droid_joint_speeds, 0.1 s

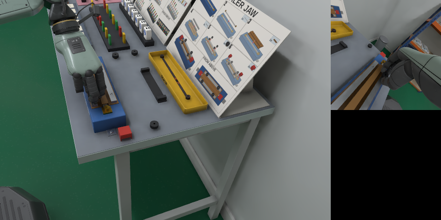R joints -3 6 90 -37 -96 88, 531 -101 875, 1 0 -100, 3 -100 0, 14, tips 15 40 148, 31 71 149, 9 75 150, -13 51 68. Torso joints 789. Base. Camera 375 -690 1361, 42 60 -68, 86 -51 7

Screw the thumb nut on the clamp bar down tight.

[0.01, 0.01, -0.03, 0.00, 0.01, 0.00, 1.00, 0.000, 0.000, 0.000, 0.000, 0.000, 0.000, 0.000, 0.000, 0.000, 0.000, 0.000, 0.000, 0.000, 0.000, 0.000, 0.00]
